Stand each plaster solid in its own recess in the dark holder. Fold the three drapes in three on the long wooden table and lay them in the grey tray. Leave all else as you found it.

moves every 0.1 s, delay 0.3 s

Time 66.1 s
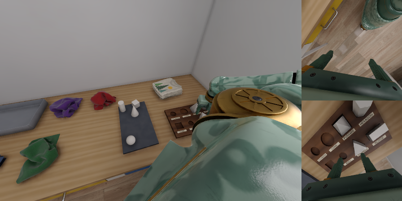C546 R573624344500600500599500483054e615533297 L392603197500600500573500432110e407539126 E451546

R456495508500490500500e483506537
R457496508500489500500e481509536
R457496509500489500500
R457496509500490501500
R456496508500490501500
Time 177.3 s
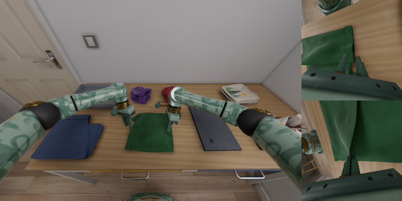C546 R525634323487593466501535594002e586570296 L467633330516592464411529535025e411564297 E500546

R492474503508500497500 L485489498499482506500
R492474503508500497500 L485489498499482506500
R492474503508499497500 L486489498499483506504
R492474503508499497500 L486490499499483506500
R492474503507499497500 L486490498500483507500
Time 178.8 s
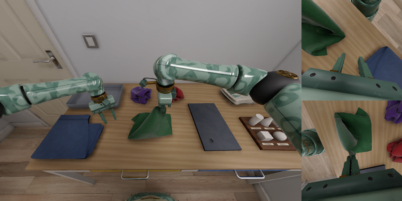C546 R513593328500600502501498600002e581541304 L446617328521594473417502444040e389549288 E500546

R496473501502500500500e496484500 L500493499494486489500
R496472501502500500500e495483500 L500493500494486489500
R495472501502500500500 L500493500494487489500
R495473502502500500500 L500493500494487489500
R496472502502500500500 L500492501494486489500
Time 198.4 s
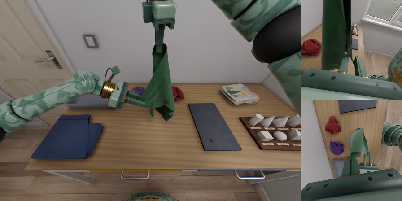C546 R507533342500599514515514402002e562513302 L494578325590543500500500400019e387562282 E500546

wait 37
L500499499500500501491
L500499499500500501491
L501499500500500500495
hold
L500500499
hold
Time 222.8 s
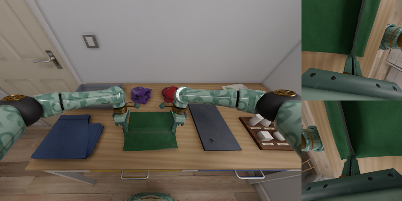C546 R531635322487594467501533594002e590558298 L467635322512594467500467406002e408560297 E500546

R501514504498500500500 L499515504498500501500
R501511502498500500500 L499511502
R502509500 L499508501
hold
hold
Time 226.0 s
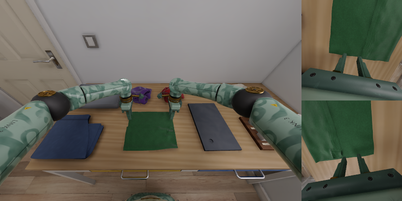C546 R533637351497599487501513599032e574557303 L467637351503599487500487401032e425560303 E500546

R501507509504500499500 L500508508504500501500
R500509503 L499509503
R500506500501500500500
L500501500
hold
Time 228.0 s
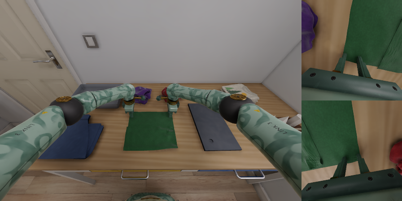C546 R533647359500600500500500600032e568564302 L468647360500600500500500400032e432566302 E500546

R500502500 L500502500
R500503499 L500503499
R500502500 L500503499
R500503500 L500503499
hold
hold
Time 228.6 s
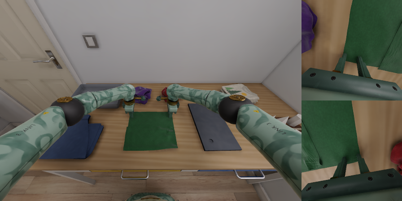C546 R533648359500600500500500600032e568564302 L468647360500600500500500400032e433566302 E500546

R500503499500500500493 L500503499500500500493
R500502498 L500503498
R501502498500500500496 L500503497500500500492
R501503497 L500503497
R501503497500500500494 L500503497499500500496
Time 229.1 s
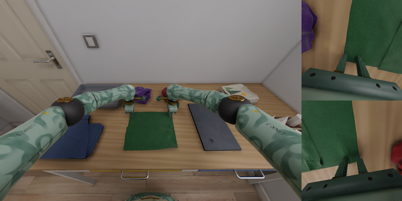C546 R533648359500600500500500600025e568564302 L468647360500600501500501400026e432566302 E500546

R501502497 L500502496
R501502497500500499495 L500503496500500500495
R501503496 L499503496
R501503496500500500496 L499503496500500500496
R501502496 L499502496
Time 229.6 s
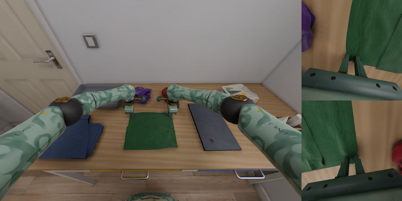C546 R533648358500600500500500600013e569564302 L468647359500600501500501400013e431566302 E500546

R501503497499500500497 L499503497499500500497
R501503497 L499503497
R501503496 L499503496
R502503496 L499503496
R502503496 L499503496
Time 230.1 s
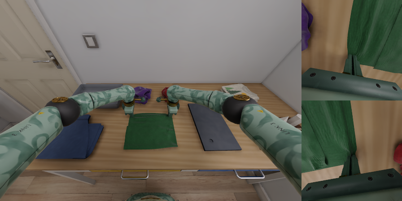C546 R533648357500600500500500600003e571564302 L468647357501600500500500400003e429566302 E500546

hold
hold
hold
R502487498501500499500 L499487498501500501500
R502472497503500499500 L499472497502500501500
R501466494505500500500 L499466494504500500500
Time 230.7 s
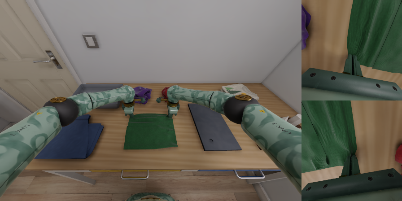C546 R533648356500600500500500600003e572564302 L468647356501600501500501400003e428566302 E500546

R501471488505500500500 L499472488506500500500
R501476484505500500500 L499476483506500500500
R501478481506500500500 L499478480506500500500
R501481478506500500500 L499481477506500500500
R501484475506500500500e519484495 L500484475506500500500
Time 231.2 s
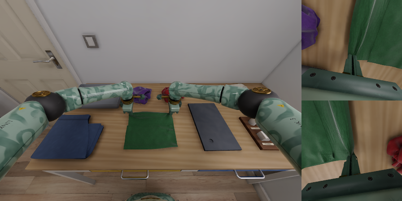C546 R533635352500600507500493600003e584554302 L468635353500600508500508400003e416557301 E500546

R501489473506501500500 L499489473506500501500
R501492472506501500500 L499492473506500501500
R500497472506500500500 L499497472506500500500
R500501472506500499500 L500501472506500500500e489497495
R501505472506500499500 L500505472506500500500
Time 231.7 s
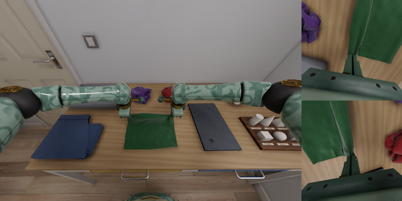C546 R533627340500598519501481598003e594547298 L468627340500598519500519402003e405552298 E500546

R501509473506500500500 L499509473506500500500
R501513475506500500500 L499513474505500500500
R500516477506500500500 L500516477506500501500
R500519479506500500500 L500520480506500501500
R500522482506500500500 L500522482506501500500
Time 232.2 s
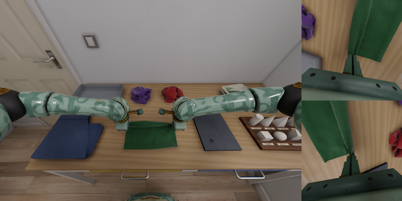C546 R533629326501595531501469595003e599550296 L468629326500595531500531405003e400554295 E500546

R500522487505500500500 L499522487505501500500
R500520491505500500500 L499520491505500500500
R500515495504500500500 L500516495504500500500
R501511497 L500511497
R501506499 L500506499501500500500
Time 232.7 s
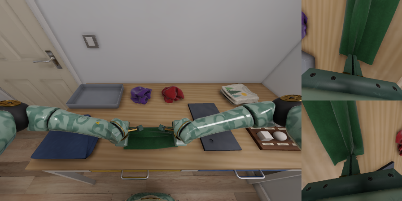C546 R533640317501592540501460592003e598560294 L467640318500592540499540408003e400563292 E500546

hold
R500500500501500500500
hold
hold
R500500499500500500507 L499499500500500501508
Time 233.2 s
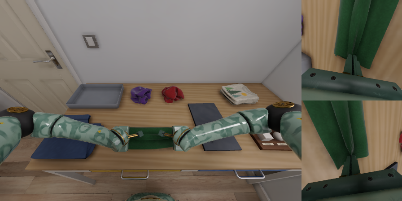C546 R533644316501590543501457590003e598563293 L468644317500590543499543410003e401566291 E500546

R500500499499499500511 L499500499500499500511
R500499498498499500500 L500500497499499500500
R500499496497500500500 L500500495498500500500
R500499492497500500500 L501499493497500500500
R500500490497500500505 L500499490497500500505
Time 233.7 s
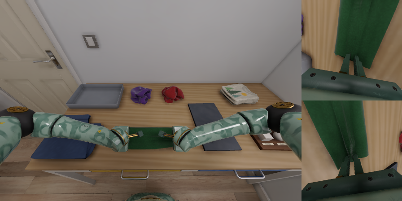C546 R533644316500590543500457590014e598562293 L467644316500590543500543410014e401566291 E500546

R500500488497500500500e499497501 L500499488497500500500
R500500487496500500500 L500500487496500500500
R500499486496500500500 L500500486496500500500
R501499486497500500503 L500500486497500500503
R501499486497500500500 L500499486497500500500
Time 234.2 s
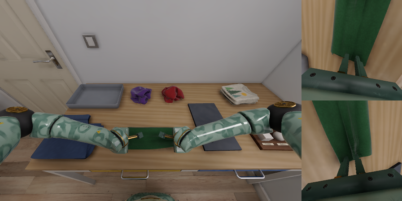C546 R533644312500593538500462593019e598561293 L467644312500592538500538408019e400566291 E500546

R500498486496500500503 L500498487496500500503
R500497488496500500500 L500496488496500500500
R500494491497500500506 L499494490497500500506
R500490493497500500500 L500490493497500500500
R500485495497500499504 L500485495496500500504
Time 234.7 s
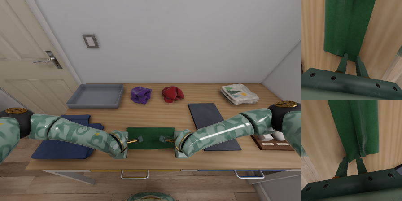C546 R534644305500595531500469595025e599561293 L467644305500595532500532405025e400566291 E500546

R500480498496500499500 L500480498496500500500
R500477502496500500506 L500477501497500500506
R500477504497500500500 L501477505497500501500
R500478506497500500500 L500478506496500501500
R500481506496501500500 L500481506496500500500
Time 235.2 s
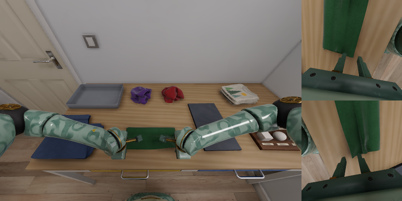C546 R534636302501597526500474597040e600555294 L467636302500597526500526403041e398560292 E500546

R500486505 L500486505497500500500
R500492503498500500500 L500493503
hold
L500499500
hold
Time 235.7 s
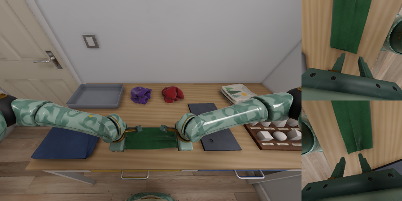C546 R534627305500598520500480598041e601548294 L467627305499598520499520402041e398553294 E500546

R500500500 L500500500499500500500
R500502504498500500500 L500502504498500500500
R500504510496500500503 L500505509496500499497
R500507516494500500500 L499508515493500499500
R500508521492500500500 L499510518491500500500
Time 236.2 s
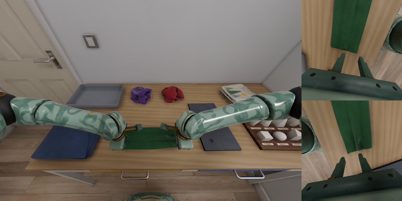C546 R534627306500598518500482598041e601548295 L467627306499598519499519402041e398553294 E500546

R500509523491500500500 L499511520491500500500
R501509522491500500500 L499511520491500500500
R501507516494500500500 L499508515493500500500
R500504510496500500500 L500505510496500500500
R500501505 L500502504
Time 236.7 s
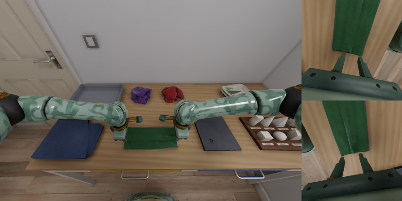C546 R534631316500600504500496600044e598550296 L467632315500600504499504400038e400555295 E500546

hold
hold
hold
R500503501500500500496 L500502503499500500495
R499507504499500500486 L500506506499500500488
R499512507 L501510510499500500500
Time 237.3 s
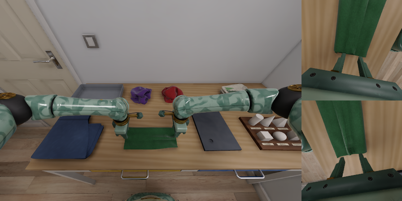C546 R534633319500600500500500600044e597550297 L467634318500600500499500400038e402556295 E500546

R498515509499500500491 L501512512499499500495
R499516509499500500500 L501514512498499500500
R499516508499500500500 L501514511
R499515505499500500500 L501514507
R499513502 L500513503
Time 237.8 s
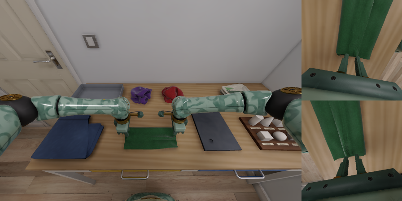C546 R533638322500600498500502600021e594555297 L467638322500600498500498400021e405559296 E500546

R500510501 L500510500
R500507500 L500507499
R500504499 L500503500
L500501500
hold
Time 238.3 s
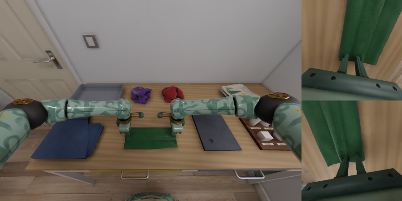C546 R533645324500600497500503600021e591559297 L467645325500600497500497400021e408563296 E500546

R500499500
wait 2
R500500500 L500500499
R500501500 L500501499
R500502499 L500502499
R500502499 L500502500
L500502500
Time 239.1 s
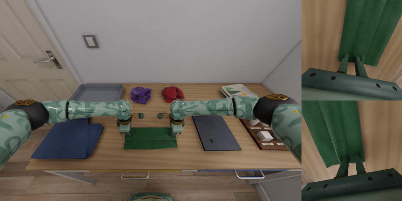C546 R533646324500600497500503600021e591559297 L467646325500600497500497400021e408563296 E500546

R500502500 L500502500
R500502499500500500506 L500502498500501500506
R500501497 L500501497
R500500496501500500507 L500501496500500500507
R500500496 L500501496
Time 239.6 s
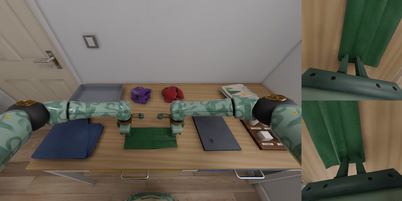C546 R533647324500600497500503600025e591560297 L467647325500600497500497400025e408564296 E500546

R500500496500500500506 L499501496500500500507
R500500496 L499501495
R500500496500500500507 L499501495500500500506
R500500496 L500501495
R500500497
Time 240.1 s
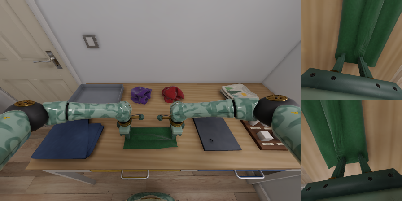C546 R533647323500600498500502600038e592560297 L467647323500600498500498400039e407564296 E500546

R500500498 L499501498500500500500
L499501498
hold
hold
R500500499500500500507 L499501498500500500507
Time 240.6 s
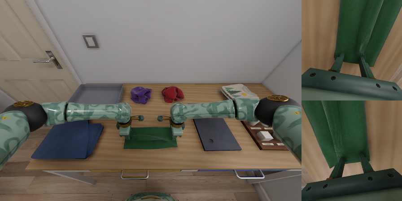C546 R533647321500600498500502600045e592560297 L467647322500600498500498400045e406564295 E500546

R500500497 L499501496
R500501495501500500511 L500501495499500500509
R500501495 L500501495
R500500495500500500508 L500501495500500500508
R500500495 L499501494
R500500496500500500507 L499501494500500501507
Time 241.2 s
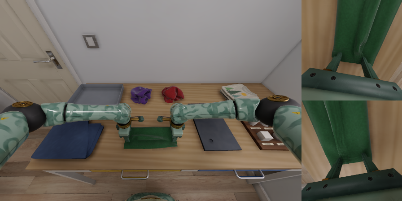C546 R533647320500600499500501600060e593560297 L468647321501600498500498400060e406564295 E500546

R500500496 L499500494
R500500495500500500507 L500501495499500500508
R500501495 L500501495
R500501495500500500508 L500500495499500500507
R500500495 L500501494
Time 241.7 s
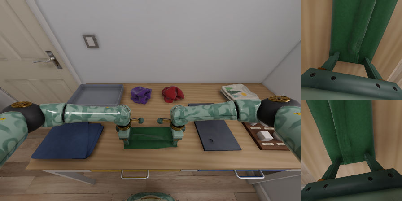C546 R533647318500600499500501600082e593560296 L467647319500600499500499400082e405564295 E500546

R500500496 L499501496
L499501497500500500500
hold
hold
hold
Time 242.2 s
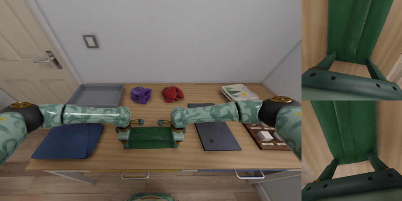C546 R533647316500600500500500600090e594560296 L467647317500600499500499400090e404564294 E500546

R500498500498500500494
R501496501496500500490
R502494502492500500490
R502493502488501500490
R503493501486501500485
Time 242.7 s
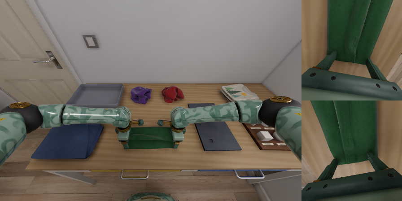C546 R533647316500600498500502600080e594560296 L467647317500600499500499400090e404564294 E500546

R503495500485500500480
R503496500485500500500
R502497500486500500496
R501498500489500500500
R500499499492500500500
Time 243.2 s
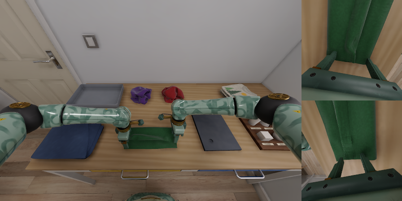C546 R534644317500597475501525597050e590559298 L467647317500600499500499400090e404564294 E500546

hold
hold
hold
R501501497500499499497
R502501495
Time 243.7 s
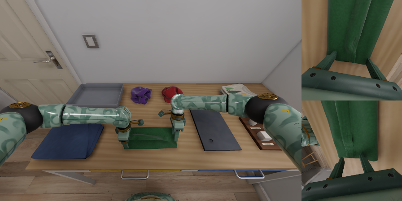C546 R535643316499592461501539592046e586560299 L467647317500600499500499400090e404564294 E500546

R502501493500500500495
R501501493500500500489
R500501493
R499501494500500500494
R500500495502500500500
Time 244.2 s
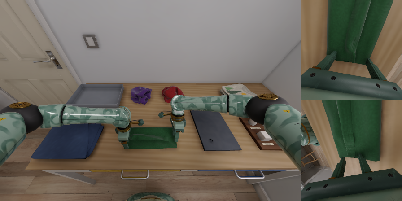C546 R535644314500592461500539592032e588560299 L467647317500600499500499400090e404564294 E500546

R500500496505500500494
R500499496507500500500
R500498496507500500496
R500498498508500500500
R500499499508500500500
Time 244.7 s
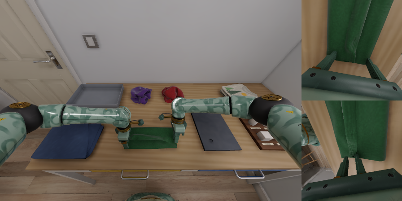C546 R535644312501594465500535594020e590560298 L467647317500600499500499400090e404564294 E500546

R500499499
R500499499
hold
hold
R500500499503500501494
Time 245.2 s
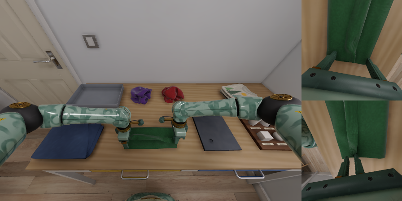C546 R535644311501597476500524597016e593558297 L467647317500600499500499400090e404564294 E500546

R499501499505500501491
R499501499506500501500
R499500499506500501495
R500500500506500501500
R500500500505500500500
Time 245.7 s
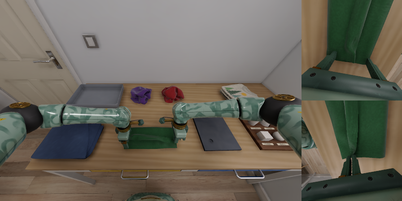C546 R535644311500598481500519598004e595558296 L467647317500600499500499400090e404564294 E500546

R500500500504500500500
R500499500504500500500
R500498498506500500500
R500496497508500500500e504494499
R500493497511500500500
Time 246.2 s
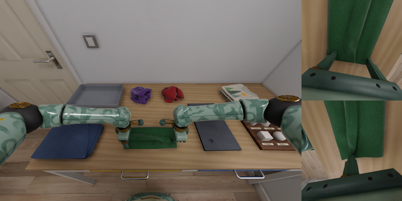C546 R535644311499600490500510600000e597558295 L467647317500600499500499400090e404564294 E500546

R500492496514500500500
R500493495515501500500
R500494495515501500500
R500495496513500500500
R499497497510500500500
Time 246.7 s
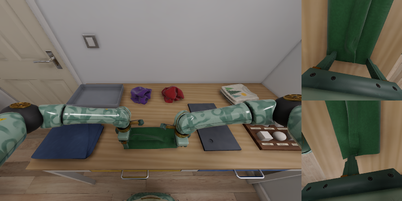C546 R535642309500599512500488599000e600557294 L467647317500600499500499400090e404564294 E500546

R500499498505500500500
R500500499
hold
hold
R500499502495500500512
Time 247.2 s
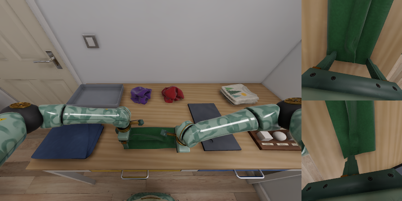C546 R535640308500597526501474597000e601558292 L467647317500600499500499400090e404564294 E500546

R500499505491499500526
R500499508487499499500
R500499509484500499512
R500500509483500500500
R500503508483500500506
R500506506484500500500
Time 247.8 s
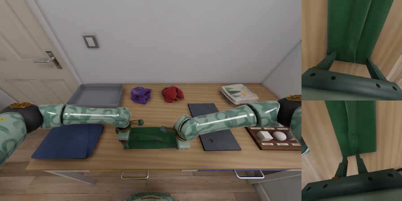C546 R535640310500599512500488599037e599555294 L467647317500600499500499400090e404564294 E500546

R500509503485500500500
R500509500487500500500
R500508498490500500500
R500505498495500500500
R500503498498501500497
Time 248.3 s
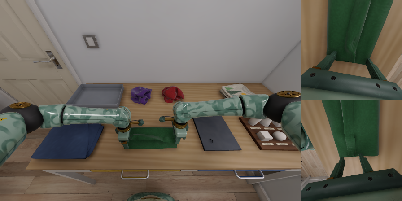C546 R535643314500598482500518598044e593557297 L467647317500600499500499400090e404564294 E500546

R500501498500500500497
hold
hold
hold
hold
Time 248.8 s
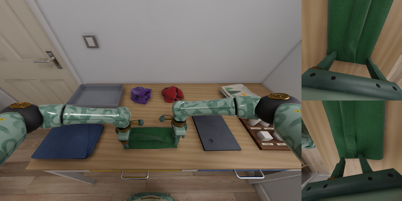C546 R535645313500597475500525597041e592558297 L467647317500600499500499400090e404564294 E500546

hold
R500500499500501499494
R500500498500501499486
hold
R500501498500500500492
R500501498501500500500
R500501498501500500492
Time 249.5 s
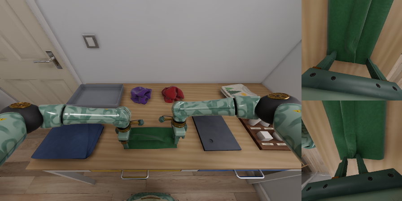C546 R535645312500597475501525597027e592558297 L467647317500600499500499400090e404564294 E500546

R500501498502500500500
R500501498502500500494
R500501499503500500494
R500500499503500500505
hold
